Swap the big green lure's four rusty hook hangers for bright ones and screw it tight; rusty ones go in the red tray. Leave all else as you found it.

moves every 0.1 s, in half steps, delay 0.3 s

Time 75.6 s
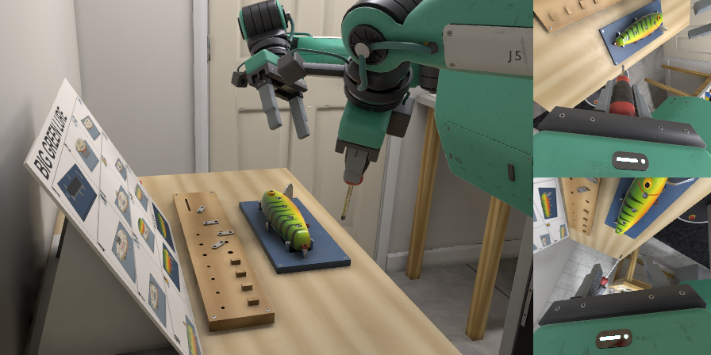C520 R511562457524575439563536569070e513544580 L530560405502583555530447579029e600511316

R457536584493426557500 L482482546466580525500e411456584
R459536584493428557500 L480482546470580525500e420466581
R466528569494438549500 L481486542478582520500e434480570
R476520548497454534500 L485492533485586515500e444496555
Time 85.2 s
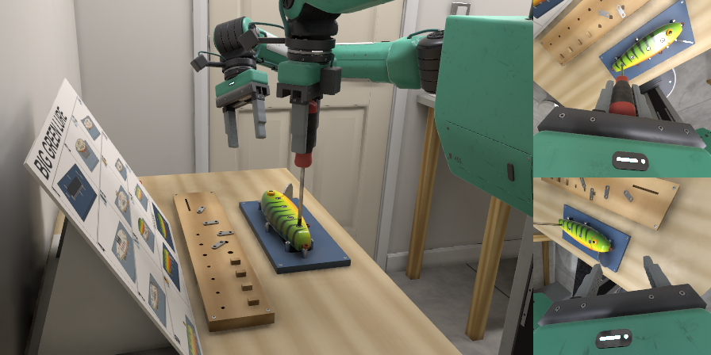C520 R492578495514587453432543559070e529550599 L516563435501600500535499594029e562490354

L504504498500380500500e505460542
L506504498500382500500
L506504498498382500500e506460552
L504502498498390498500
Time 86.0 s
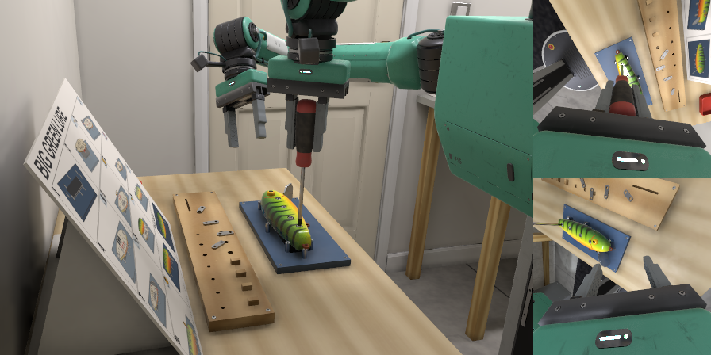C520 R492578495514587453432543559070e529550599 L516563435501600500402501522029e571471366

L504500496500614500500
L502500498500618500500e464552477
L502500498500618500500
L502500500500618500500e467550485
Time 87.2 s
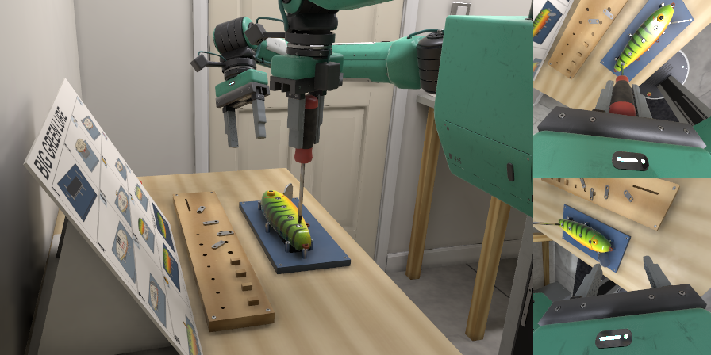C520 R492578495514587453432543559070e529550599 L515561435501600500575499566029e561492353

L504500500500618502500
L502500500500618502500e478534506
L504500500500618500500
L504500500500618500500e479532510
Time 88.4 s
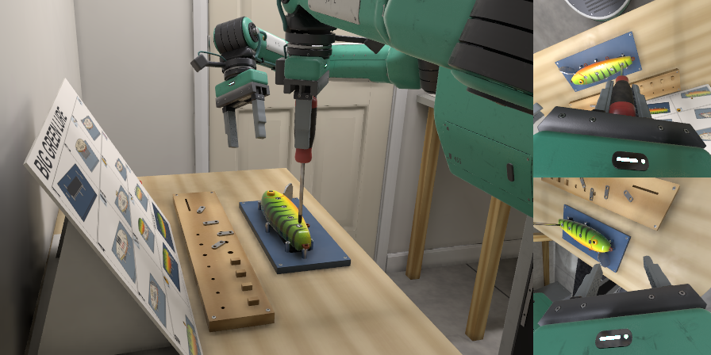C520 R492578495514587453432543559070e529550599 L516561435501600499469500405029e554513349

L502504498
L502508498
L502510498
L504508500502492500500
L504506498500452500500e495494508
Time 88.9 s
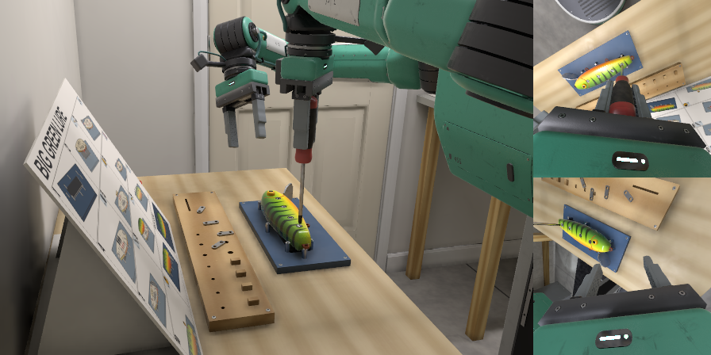C520 R492578495514587453432543559070e529550599 L516562435501600499464500407029e553514349

L504504498500406500500
L504504498500386500500e499478512
L504504498500382500500
L502504498500380500500e497476516
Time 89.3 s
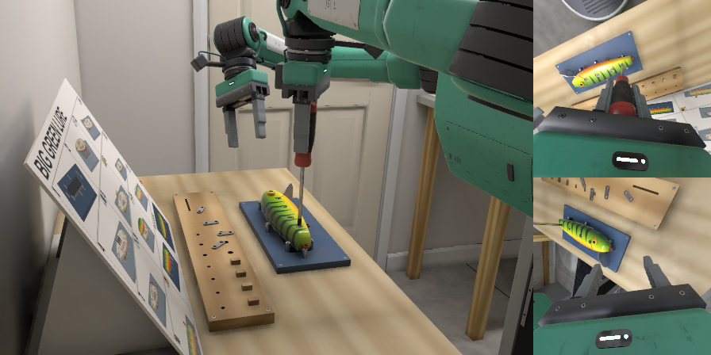C520 R492578495514587453432543559070e529550599 L516563435501600500479500402029e554514349

L502504498500380498500
L502504498500380500500e497474518
L504502498498380500500
L504502498498382500500e500470520
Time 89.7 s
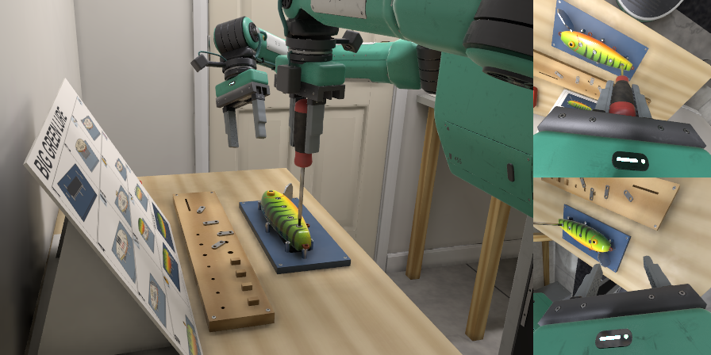C520 R492578495514587453432543559070e529550599 L516563435501600500552500415029e556508349

L504502498500380500500
L504502498500380500500e500468522
L504502498500382500500
L504502498498382500500e500466528
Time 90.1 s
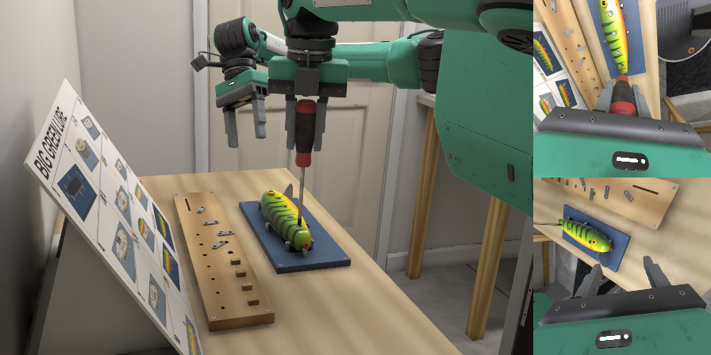C520 R492578495514587453432543559070e529550599 L516563435501600500600499498029e558502350

L502502498498380500500e500464530
L502502498500382498500e501464532
L504502498500382500500
L504502498498380500500e503464534
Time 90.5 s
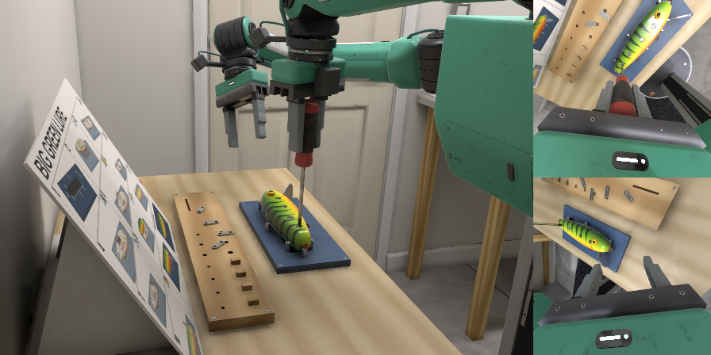C520 R492578495514587453432543559070e529550599 L516563435500600500564500577029e561494352

L504502498498380500500
L504502498498382500500e503462540
L504502498500382500500e504458546
L504504498500382500500
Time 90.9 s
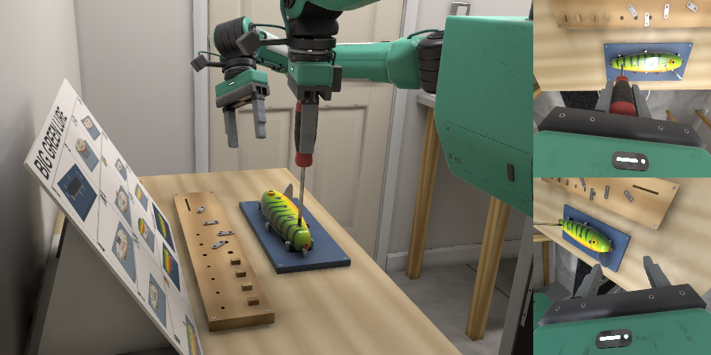C520 R492578495514587453432543559070e529550599 L516563435501600500480500598029e564485356

L504502500498390500500e504464550
L504494500498432498500
L504488498498484498500
R504498498 L504488498500546500500
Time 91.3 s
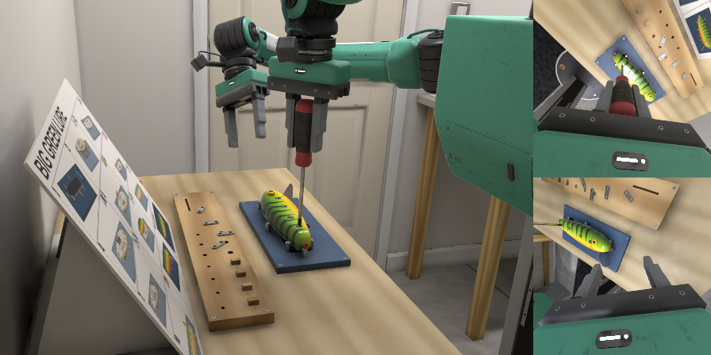C520 R492578495514587453432543559070e529550599 L516563435501600501411500546029e569475362

L504494498502594500500e468540483
L504500496500614500500
L502500498500618500500e464550481
L504500500500618500500
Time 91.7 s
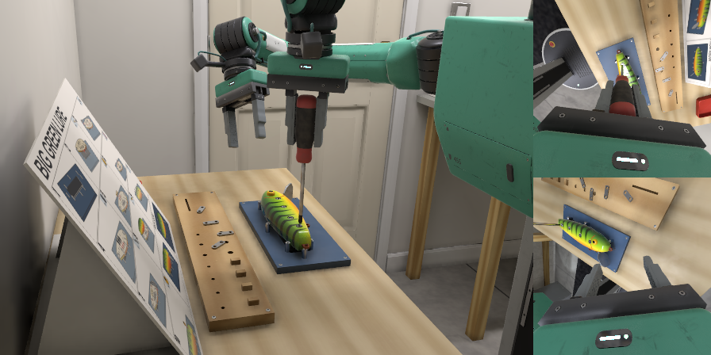C520 R492578495514587453432543559070e529550599 L516561435501600500405501532029e570473364

L504500500500618500500e467550487
L504500498500618500500
L502500498500618500500e471546492
L502500498500618500500
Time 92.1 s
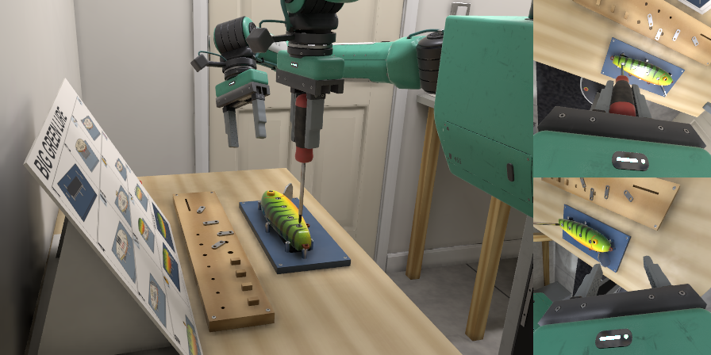C520 R492578495514587453432543559070e529550599 L516561435501600500464501593029e565483357

L502500498500618500500e474542498
L502500498500620500500
L502500498500620500500e474540500
L502500500500618500500
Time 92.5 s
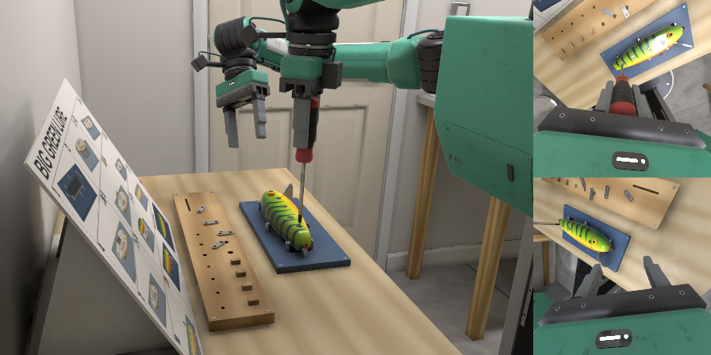C520 R492578495514587453432543559070e529550599 L516561435501600500550500587029e562492353

L504500500500616500500e476538504
L504500500500618500500
L502500500500618500500e478534506
L502500500500618500500
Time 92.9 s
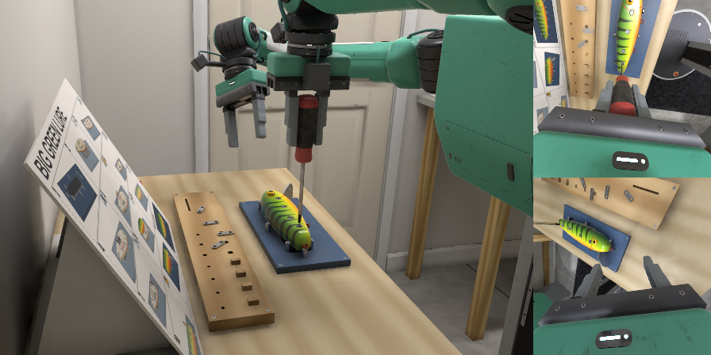C520 R492578495514587453432543559070e529550600 L516561435501600500599499515029e558500351

L504500500500620500500e481532508
L502500500502618500500
L502498498502618500500e483532507
L504500500500618500500
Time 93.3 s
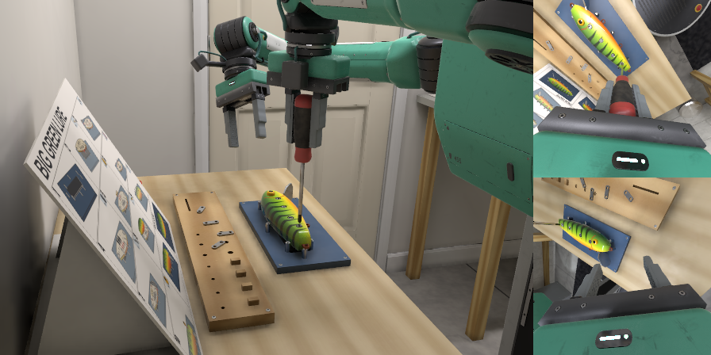C520 R492578495514587453432543559070e529550600 L516561435501600499574499433029e556507350

L504500500500610502500e483526511
L504500500500570502500
L504498498500526500500
hold
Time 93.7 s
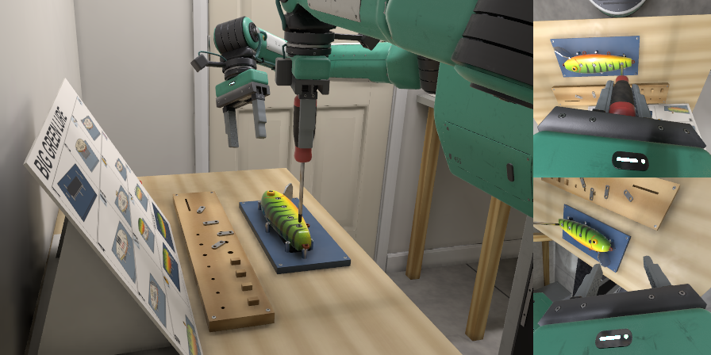C520 R492578495514587453432543559070e529550600 L515561435501600500495500400029e554513349

hold
L502506500
L502510500
L504510498
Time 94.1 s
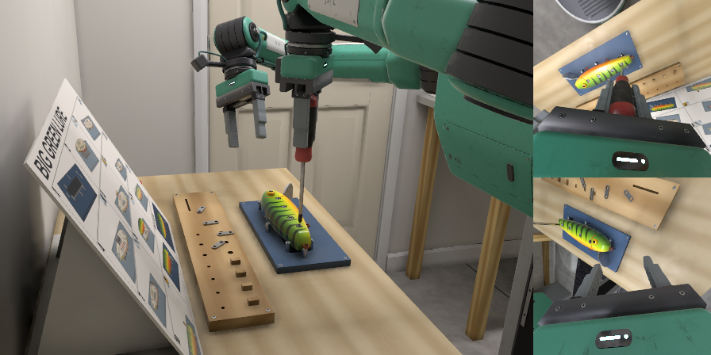C520 R492578495514587453432543559070e529550599 L516561435501600499464500407029e553515349

L504508498502492500500
L504506498500452500500
L504504498500406500500e497482512
L504504498500384500500
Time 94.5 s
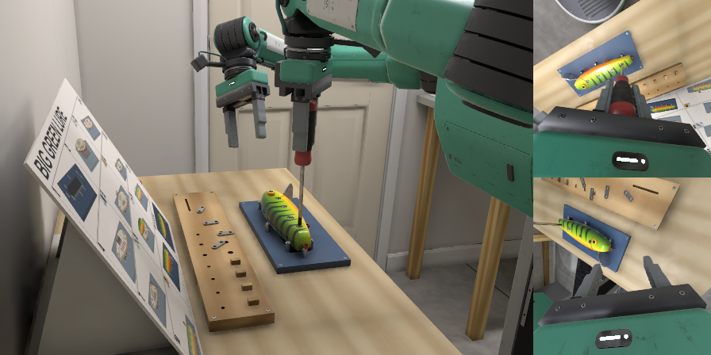C520 R492578495514587453432543559070e529550599 L515563435501600500464500407029e553516349

L504504498500382500500e499476512
L504504498500382500500
L504504498500380500500e497476516
L504504498500380500500
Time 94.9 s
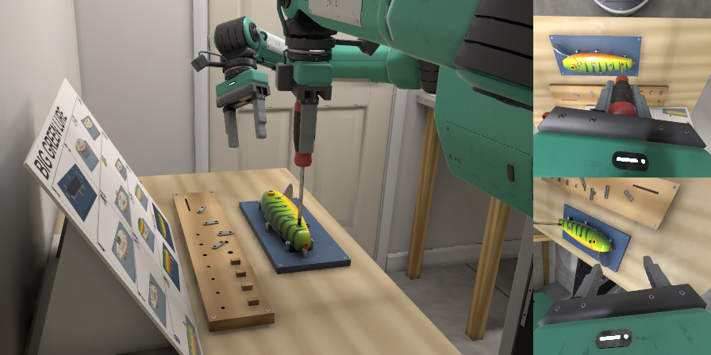C520 R492578495514587453432543559070e529550599 L516563435501600500522500402029e554513349

L504504498500380500500e497474518
L502504498500380500500
L502504498500380500500e500470520
L504504498500380500500
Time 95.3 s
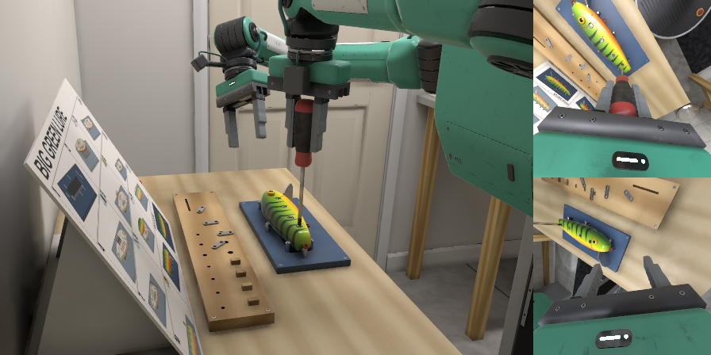C520 R492578495514587453432543559070e529550599 L516563435500600500589500455029e556507349

L504504500500380500500e500468522
L504504500500380500500
L504504498500380500500e500466528
L504504498500380500500
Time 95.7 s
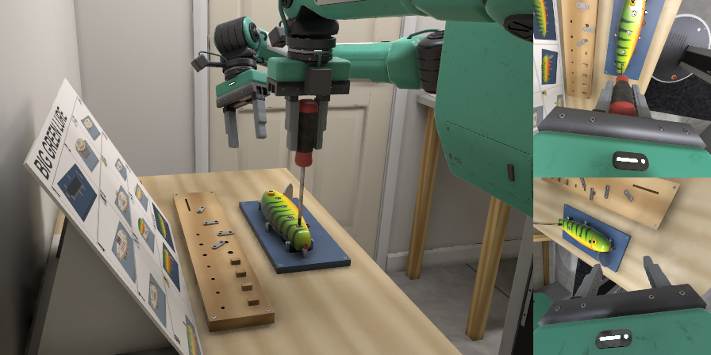C520 R492578495514587453432543559070e529550599 L516563435501600500591499541029e559500351

L504504498500380500500e500466530
L504504498500380498500
L504504498500380498500e503464536
L504504498500382500500
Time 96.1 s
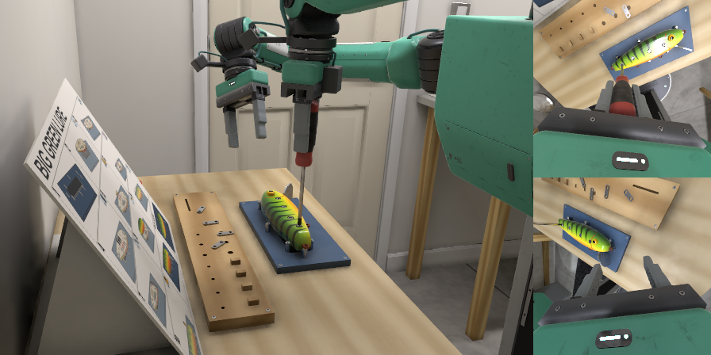C520 R492578495514587453432543559070e529550599 L516563435500600500525500597029e562491353

L504504498498380500500e503462540
L504504498500380498500e504458546
L504502498500388498500
L504494500498430500500
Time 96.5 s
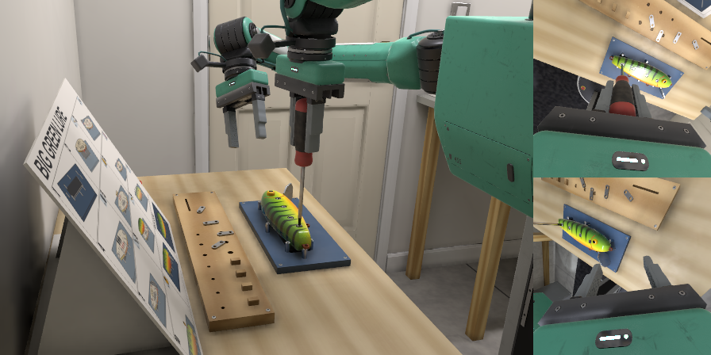C520 R492578495514587453432543559070e529550599 L516563435501600500450500586029e565483358

L504488500498482500500
L504488498500544500500
L504494496500594500500e468542483
L504500496500616500500
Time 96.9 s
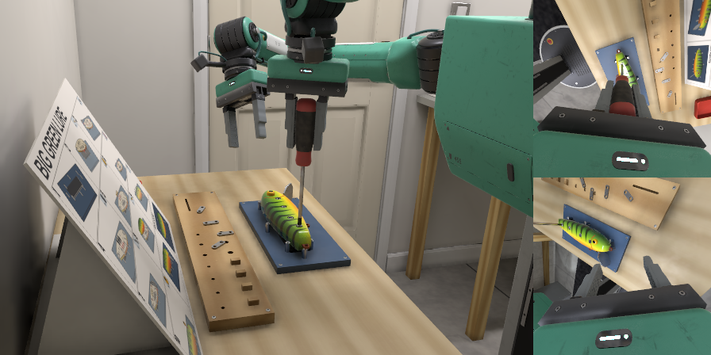C520 R492578495514587453432543559070e529550599 L516562435501600500402501519029e569474364

L504500498500618500500e467550485
L504500500500618500500
L504500500500618500500e469548492
L504500498500618500500
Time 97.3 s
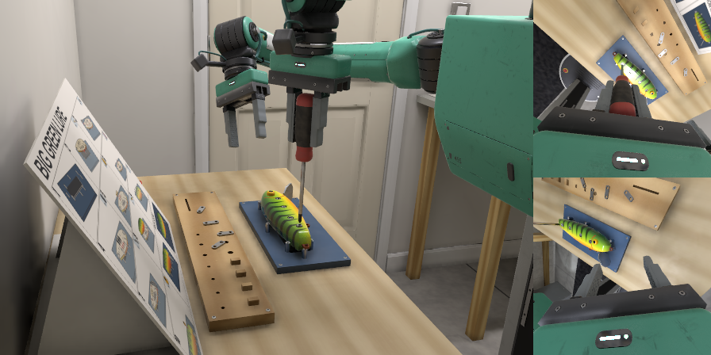C520 R492578495514587453432543559070e529550599 L516561435501600500427501569029e566480359

L502500496500618500500e471544494
L502500496500618500500
L502500498500618500500e474542498
L504502498500618500500
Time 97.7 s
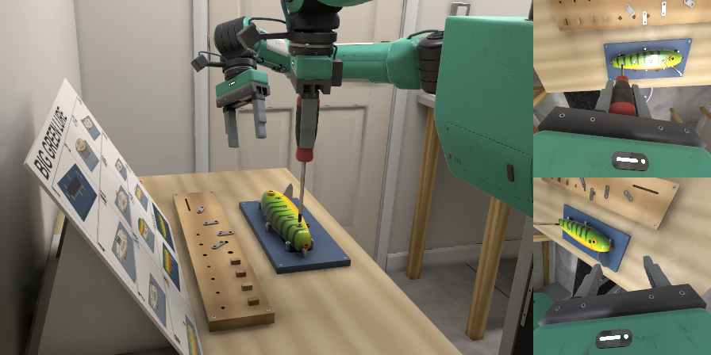C520 R492578495514587453432543559070e529550599 L516561435501600500508500600029e563490354

L502500500500618500500e476538502
L502500500500620500500
L502500500500620502500e476536506
L502500498500618502500
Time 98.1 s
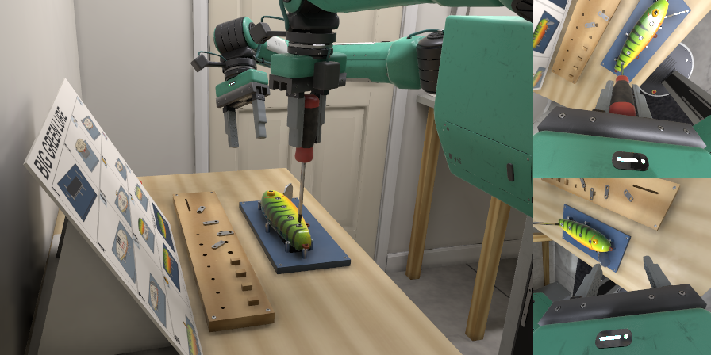C520 R492578495514587453432543559070e529550599 L516561435501600500575499566029e559498351

L502498498500618500500e479534508
L504500500500618500500
L502500500500618500500e481530510
L502500500500618500500
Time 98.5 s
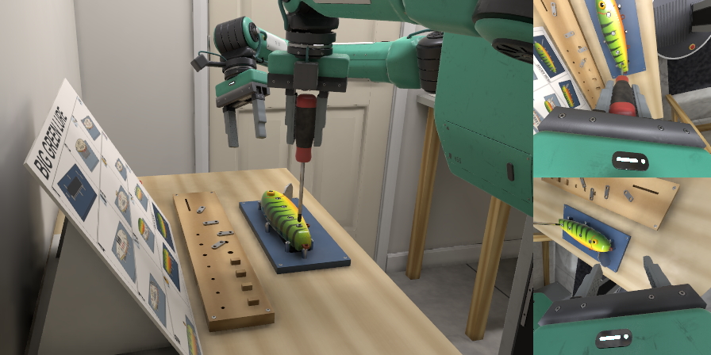C520 R492578495514587453432543559070e529550600 L515561435500600500596500472029e557505349

L504500500500618500500e481530512
L504500500500618502500
L504500500502612502500e483528511
L504500500500570500500
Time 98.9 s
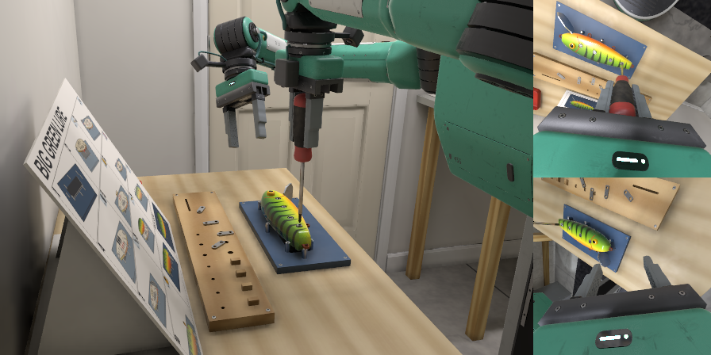C520 R492578495514587453432543559070e529550600 L515561435501600500548499413029e554512349

L504500498500524500500
hold
hold
L502504500500500500500
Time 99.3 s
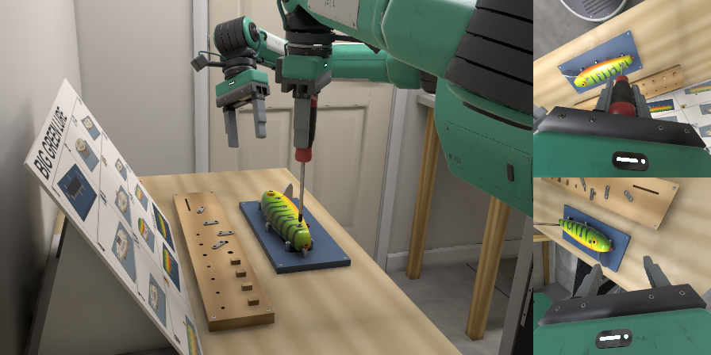C520 R492578495514587453432543559070e529550599 L516561435501600500466500406029e553516349

L500508500
L502510500
L504508498500492500500
L504506498500450500500
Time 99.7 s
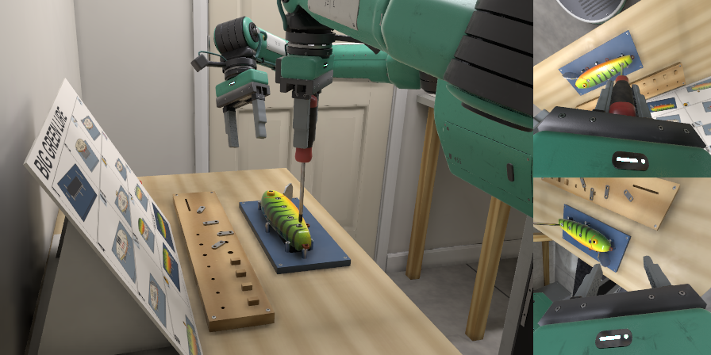C520 R492578495514587453432543559070e529550600 L516561435501600500464500407029e553517349

L504504498500406500500e497486510
L504502498500386500500
L504502498500382500500e499478510
L504502498500382500500
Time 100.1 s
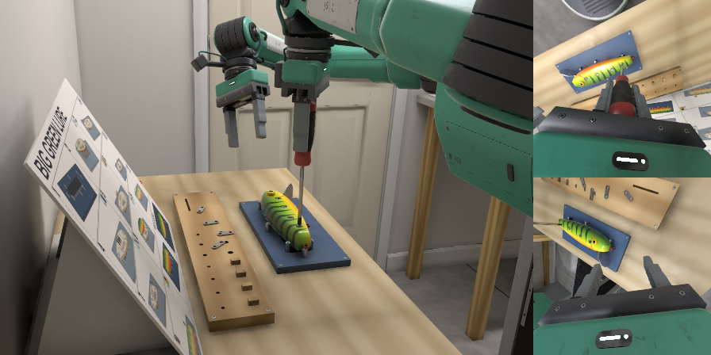C520 R492578495514587453432543559070e529550600 L515563435501600500479500402029e553517349

L504502498500382500500e499476512
L504502498500380500500
L504502498500380500500e499474516
L504502500500382500500
